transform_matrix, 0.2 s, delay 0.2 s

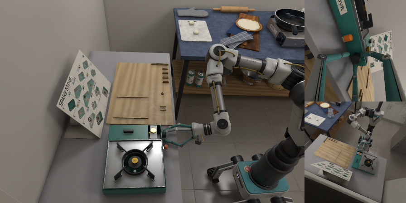R 702 -92 39, 93 -14 -34, 14 -72 67, 43, tips 0 -28 199, 22 14 198, -25 14 200. Base. Camera 853 485 963, -9 -66 -75, -100 9 4
matrix: 0.340 0.144 0.929 0.702 0.676 -0.725 -0.135 -0.092 0.654 0.674 -0.343 0.039; gripper: 0.043; thumb: 0.000 -0.028 0.199; index: 0.022 0.014 0.198; middle: -0.025 0.014 0.200
base: 0.000 0.000 0.000

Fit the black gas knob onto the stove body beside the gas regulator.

matrix: 0.340 0.143 0.930 0.703 0.676 -0.725 -0.135 -0.092 0.654 0.674 -0.343 0.040; gripper: 0.055; thumb: 0.000 -0.029 0.199; index: 0.038 0.021 0.201; middle: -0.026 0.014 0.199
